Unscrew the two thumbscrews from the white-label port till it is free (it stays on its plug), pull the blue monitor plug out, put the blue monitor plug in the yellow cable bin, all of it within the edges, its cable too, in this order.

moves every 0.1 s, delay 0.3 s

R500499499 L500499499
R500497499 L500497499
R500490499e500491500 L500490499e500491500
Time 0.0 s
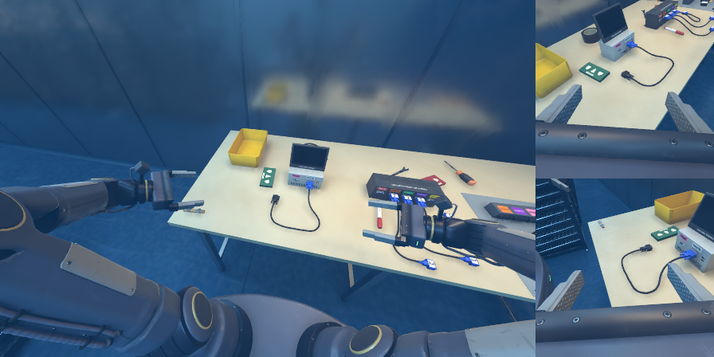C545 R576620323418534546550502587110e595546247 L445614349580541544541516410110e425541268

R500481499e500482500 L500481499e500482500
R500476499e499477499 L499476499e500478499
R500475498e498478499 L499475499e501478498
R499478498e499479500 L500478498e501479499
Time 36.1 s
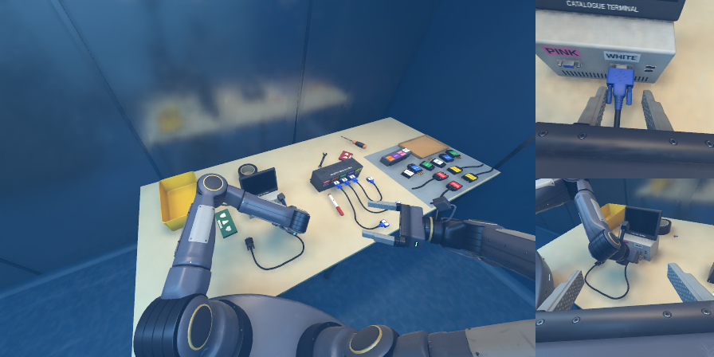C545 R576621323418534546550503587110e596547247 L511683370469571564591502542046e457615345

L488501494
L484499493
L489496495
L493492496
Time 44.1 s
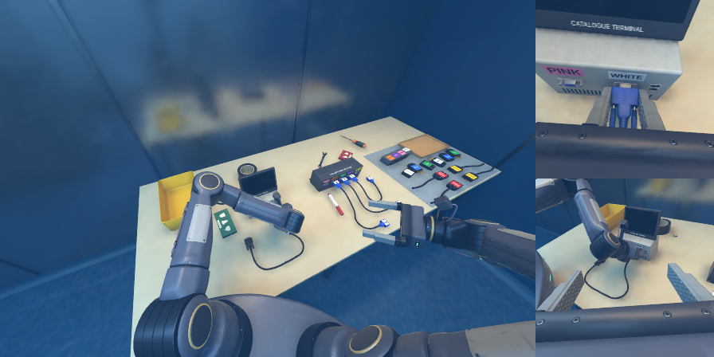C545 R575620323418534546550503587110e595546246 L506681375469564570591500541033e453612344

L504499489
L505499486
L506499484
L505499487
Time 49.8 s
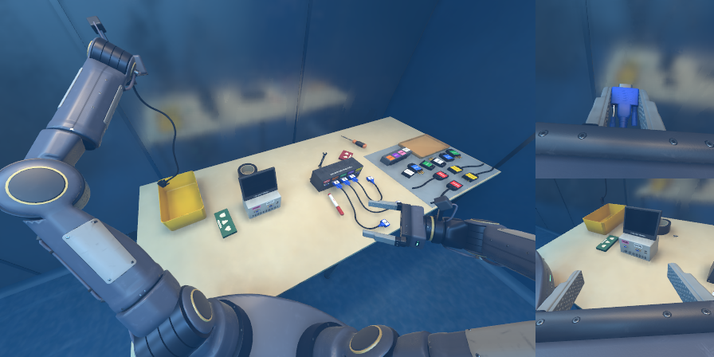C545 R576620323418534546550503587110e595546246 L383548422454530583587500549033e409563302

L497499501
hold
hold
hold
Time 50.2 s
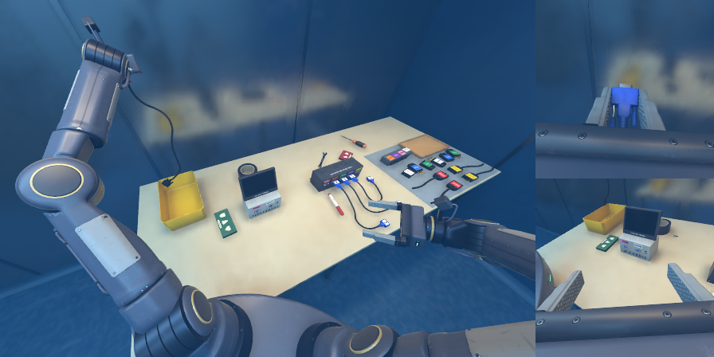C545 R576620323418534546550503587110e595546246 L378547425453528584587500549033e409565305

hold
hold
L502498497
hold
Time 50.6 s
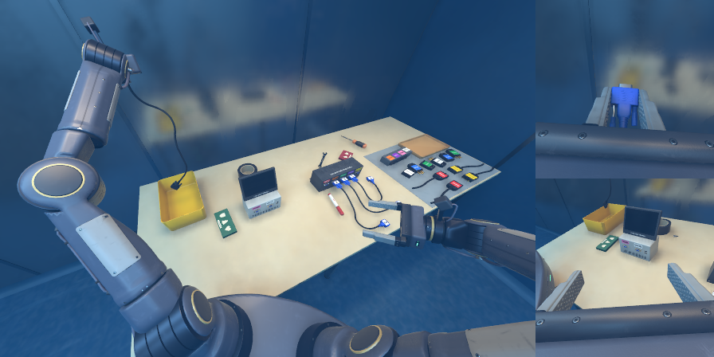C545 R576620323418534546550503587110e595546246 L378547425453528584587500549033e409565305

hold
hold
hold
hold
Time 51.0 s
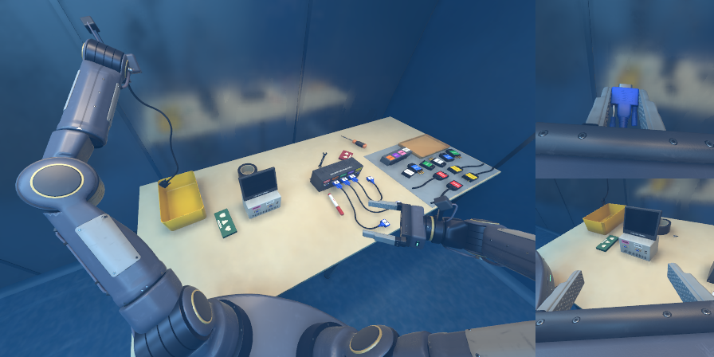C545 R576620323418534546550503587110e595546246 L379547425453528584587500549033e409565305

hold
L500503499
L500508500499501500500
L499515500498501499500
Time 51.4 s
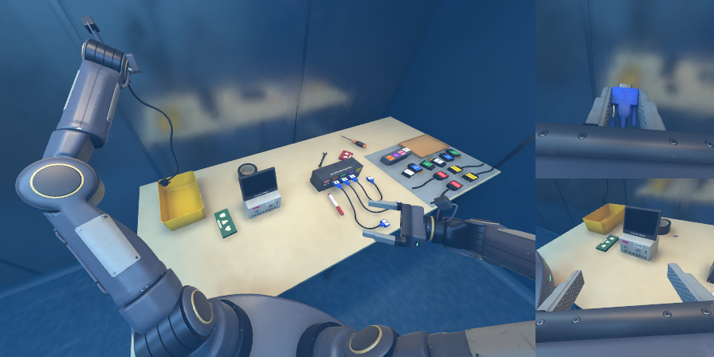C545 R576620323418534546550503587110e595546246 L379547425453528584587500549033e409565305

L499521501498502499500
L498529502498503499500
L497536502497503498500
L497543502496504498500
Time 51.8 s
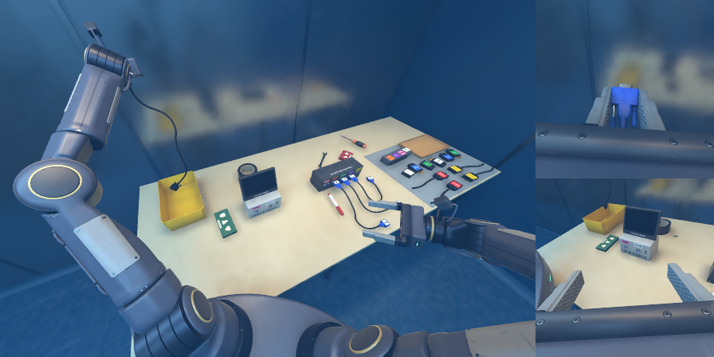C545 R576620323418534546550503587110e595546246 L379552425454530584588500548033e407566304

L497547502495505498500
L497548501495506499500
L498549499495506499500
L498549497494507499500e483516495
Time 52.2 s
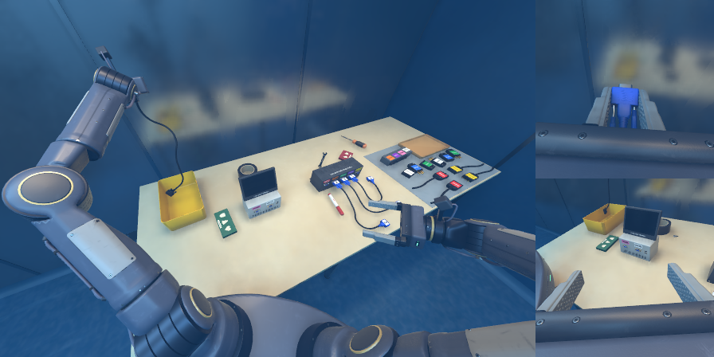C545 R576620323418534546550503587110e595546246 L377569427459534585590500543033e401569301

L498549495494508500500e482519494
L499550494494510501500
L500549493494510501500
L501548492494510502500
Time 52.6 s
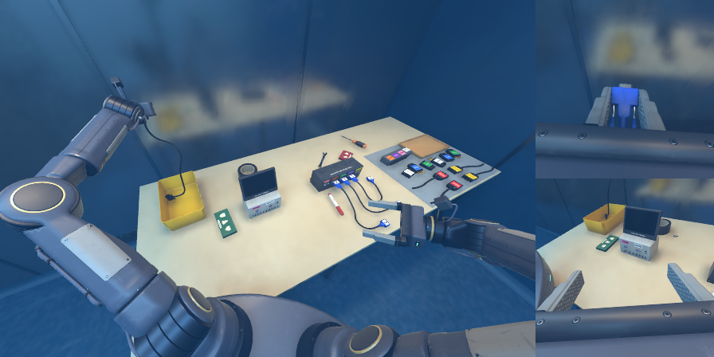C545 R576620323418534546550503587110e595546247 L376591427468542585594502534033e394576298

L502549492494510503500
L504548491494511503500
L505548491493511503500
L505549490493510504500
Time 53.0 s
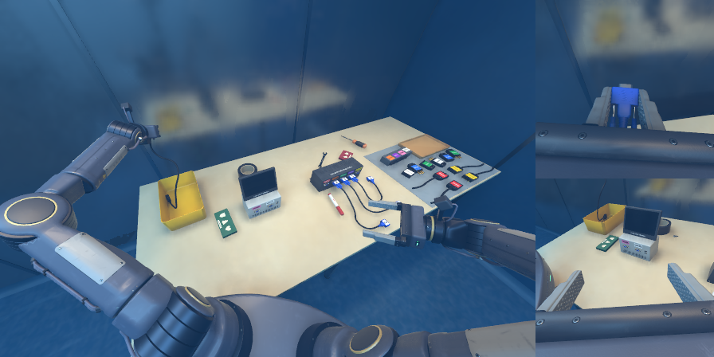C545 R576620323418534546550503587110e595546246 L376613424480548585598507519033e388584296

L506547490494508505500
L506546489495507505500
L506545488496505504500
L506545489497503503500
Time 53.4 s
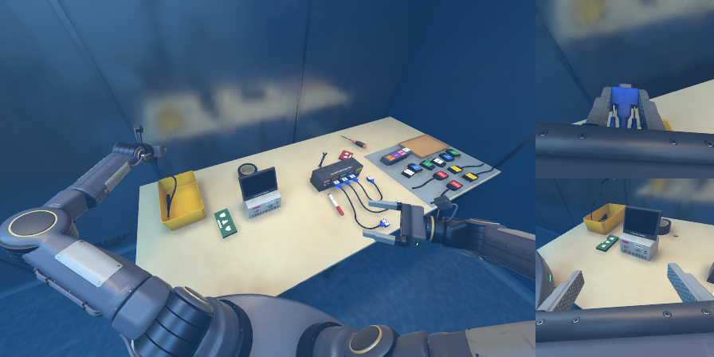C545 R576620323418534546550503587110e596546246 L378634421489556582599514503033e383593295

L505540491498501503500e498510503
L506538491498499502500e499510505
L505534492498497501500e500509505
L505531493498495500500e499515506
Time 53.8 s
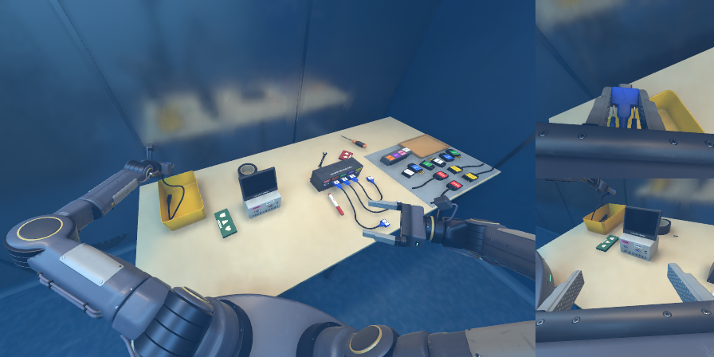C545 R576620323418534546550503587110e596546247 L380654417491560580598520496033e381598295

L505529495498493499500
L504528496498492498500
L505527497498492496500
L506525497498492495500
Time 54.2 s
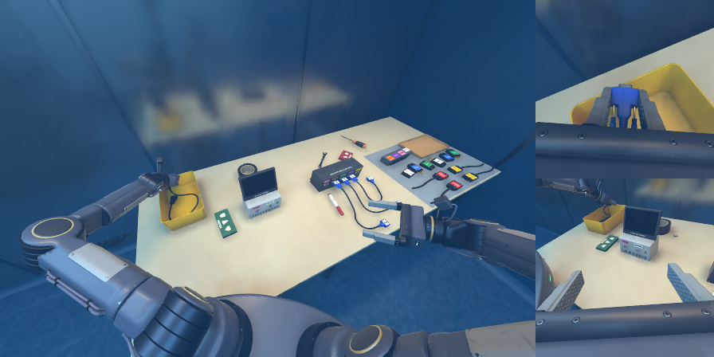C545 R576620323418534546550503587110e596546247 L382670414486562577598520501033e381605297

L505522498498492495500
L504518499498494496500
L504514500498495497500
L502509499499496497500
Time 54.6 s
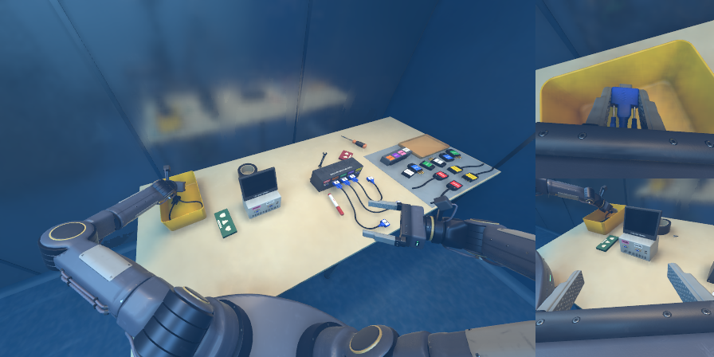C545 R576620323418534546550503587110e596546246 L384682413481565573598514513033e381613300

L502505499
L501502499500499499500
L501500499
hold
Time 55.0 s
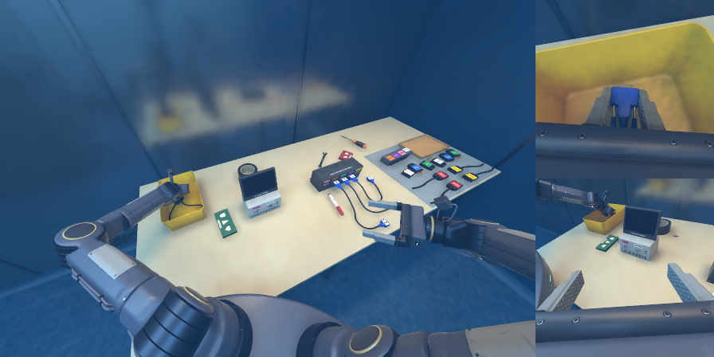C545 R576620323418534546550503587110e595546246 L385688413479568570598510519033e382617302

hold
L500498499500500500515
hold
L501499499
hold
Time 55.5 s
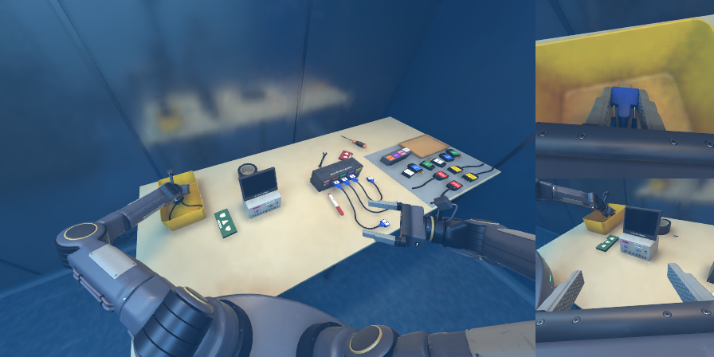C545 R576620323418534546550503587110e596546246 L385688413479568570598509520033e382617302

hold
hold
L500496498
L500490497
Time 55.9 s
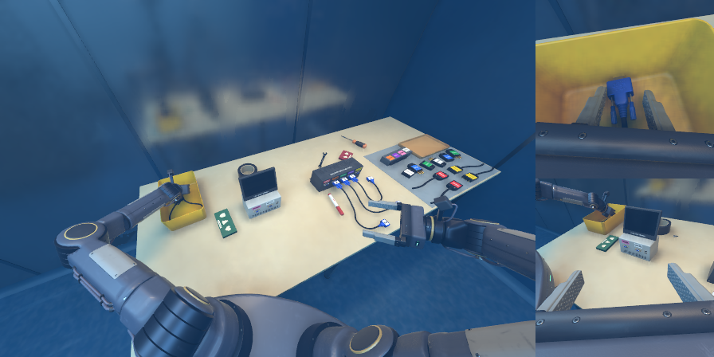C545 R576620323418534546550503587110e596546246 L385688413479568570598509520048e382617302

L501481495
L502472493e498482494
L502466492e498478491
L503462491e499474490
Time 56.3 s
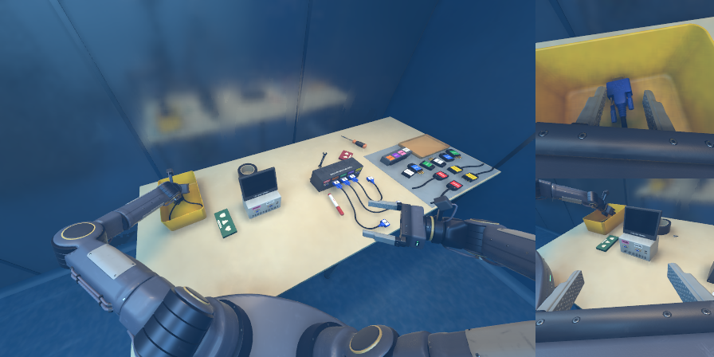C545 R576620323418534546550503587110e596546246 L386684412479568570598509520048e381614301

L505459488500500500532e500470488
L505457484e500467483
L506457479e501466480
L508456475e503464476
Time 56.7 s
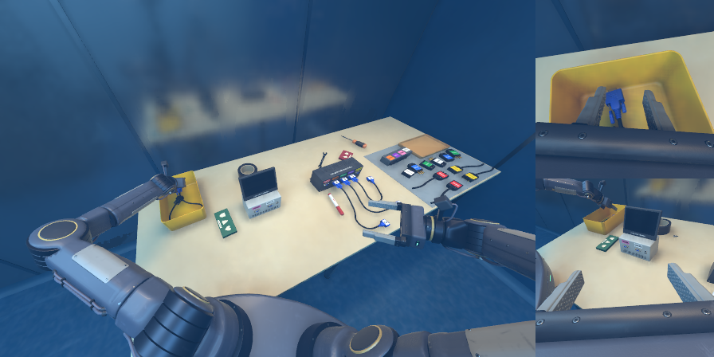C545 R576620323418534546550503587110e596546246 L387668409479568570598509520048e381602296

L509456473e506463474
L508457474e508464474
L507464479e508470478
L505475485e507480485
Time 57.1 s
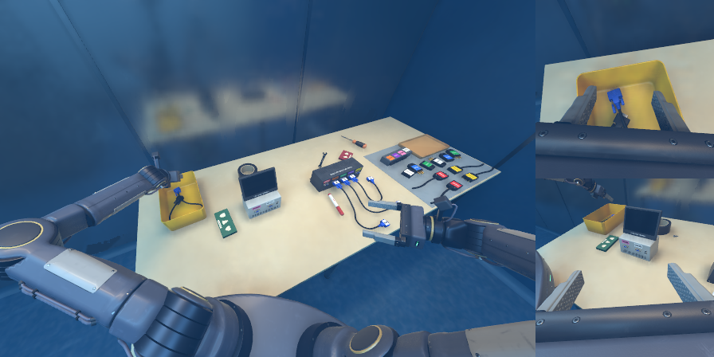C545 R576620323418534546550503587110e596546247 L390649399479568570597510520080e382587285

L503486491
hold
hold
L499499499
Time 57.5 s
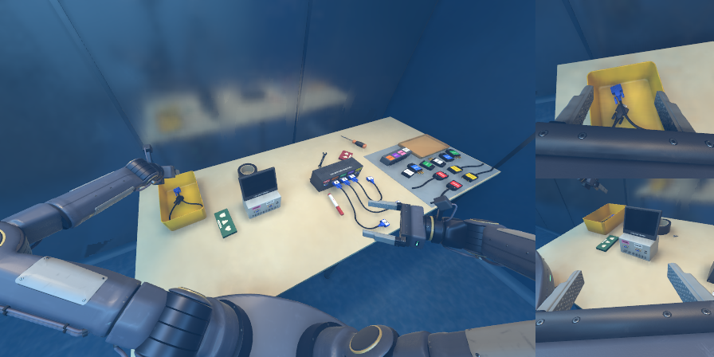C545 R576620323418534546550503587110e595546247 L392638392479568570598510520080e385577278

hold
hold
hold
hold
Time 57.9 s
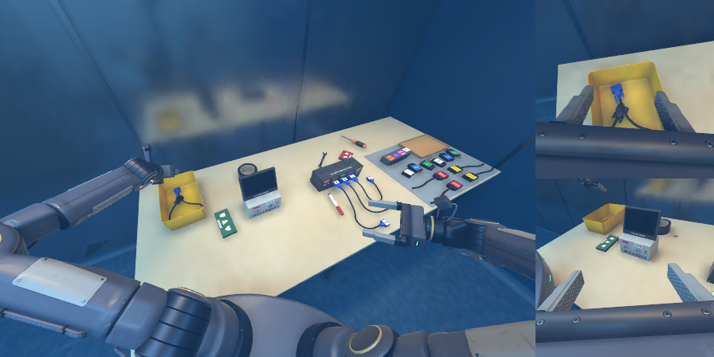C545 R576620323418534546550503587110e595546247 L392638392479568570598509520080e385577278

hold
hold
hold
hold
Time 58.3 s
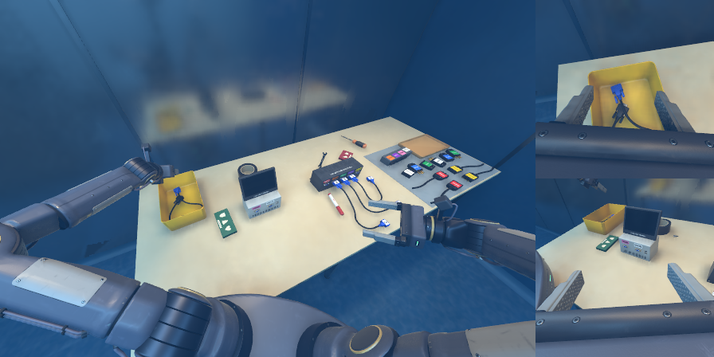C545 R576620323418534546550503587110e595546247 L392638392479568570598509520080e385577278

hold
hold
hold
hold
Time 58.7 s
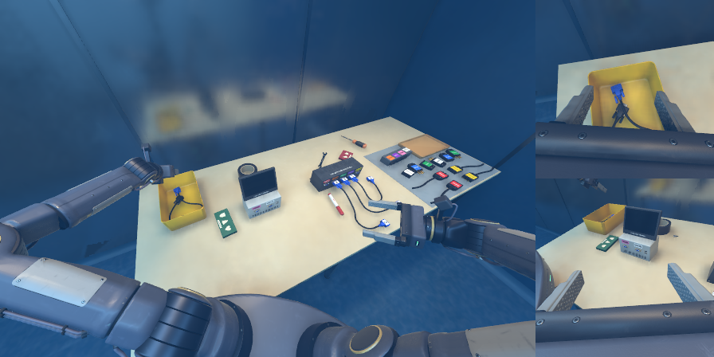C545 R576620323418534546550503587110e595546247 L392638392479568570598509520080e385577278

done
